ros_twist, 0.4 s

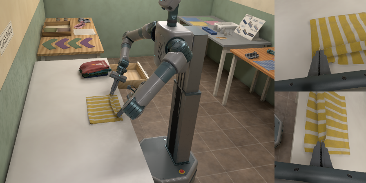R 416 -192 812, 45 48 -75, 88 -12 45, 2. L 413 104 812, 67 0 -74, 0 -100 0, 2. Base. Camera 679 1534 1805, -23 -84 -49, -97 24 4

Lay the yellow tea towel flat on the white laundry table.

right_twist: {linear: {x: 0.000, y: 0.000, z: 0.000}, angular: {x: 0.00, y: 0.00, z: 0.00}}
right_gripper: {position: 0.003}
left_twist: {linear: {x: -0.001, y: 0.004, z: 0.000}, angular: {x: -0.02, y: 0.03, z: 0.00}}
left_gripper: {position: 0.022}
cmd_vel: {linear: {x: 0.000, y: 0.000}, angular: {z: 0.000}}
